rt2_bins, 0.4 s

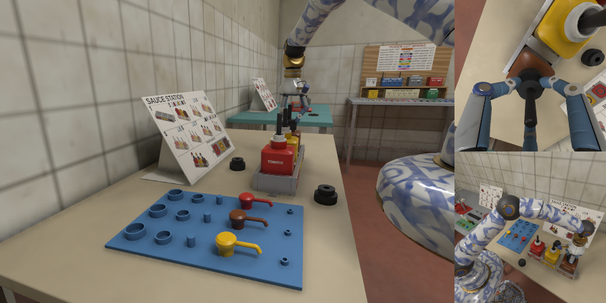R 447 -410 164, 1 1 -100, 99 10 1, 36, tips 0 -25 146, 22 13 146, -23 13 146. Base. Camera 346 524 314, 34 -90 -29, -94 -35 -2

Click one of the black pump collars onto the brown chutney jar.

0 128 128 136 128 128 128 167 128 119 128 136 132 128 121 131 128 128 128 128
